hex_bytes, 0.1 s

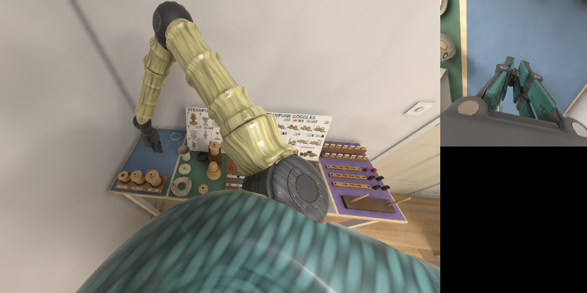R -404 757 567, 0 100 0, -99 0 15, 11. Base. Camera 850, 0 79 61, 100 0 0

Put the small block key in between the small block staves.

8FB8AC79E7FC7F9790F02800800800
